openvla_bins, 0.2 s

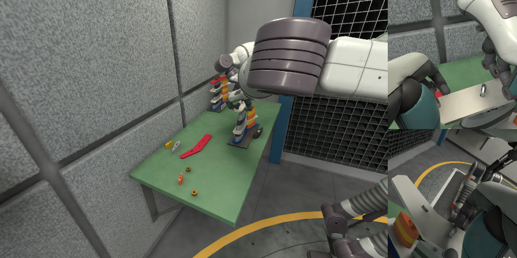R 304 -171 1041, 13 84 52, 87 15 -46, 27, tips 23 26 134, 25 89 136, 9 56 78. L 255 -111 964, 30 57 76, 86 19 -48, 37, tips 23 -19 141, 23 -99 143, 9 -55 93. Base. Camera 1422, -8 -87 -49

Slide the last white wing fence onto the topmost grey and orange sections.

128 128 128 126 128 128 25 128 128 128 128 128 128 128 128 128 126 127 129 128 128 128 77 128 128 128 128 129 127 128 128 128 128 128 128
